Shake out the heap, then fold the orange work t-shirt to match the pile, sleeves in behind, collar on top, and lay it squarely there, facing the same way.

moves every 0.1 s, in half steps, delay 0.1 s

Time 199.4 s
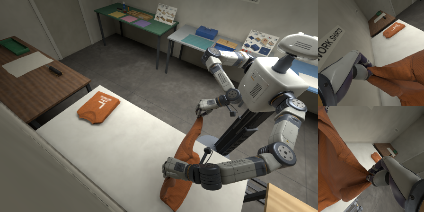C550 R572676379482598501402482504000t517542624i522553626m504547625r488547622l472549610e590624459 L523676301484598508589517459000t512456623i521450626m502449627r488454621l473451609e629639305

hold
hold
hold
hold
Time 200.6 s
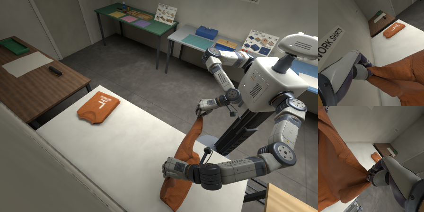C550 R572676379482598501402482504000t517542624i522553626m504547625r488547622l472549610e590624459 L523676301484598508589517459000t512456623i521450626m502449627r488454621l473451609e629639305

hold
hold
hold
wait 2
R501502502 L500502500
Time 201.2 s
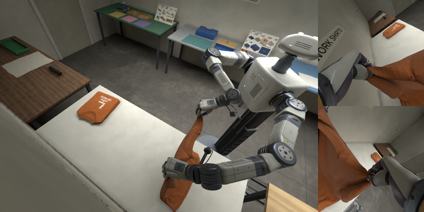C550 R572676379482598501402482504000t517542624i522553626m504547625r488547622l472549610e590624459 L523676301484598508589517459000t512456623i521450626m502449627r488454621l473451609e629639305

R501510502e500510500 L500510500e500510500
R500520500e500520500 L500520500e500520500
R500530500e500532500 L500530500e500532500
R500538500e500540500 L500538500e500540500
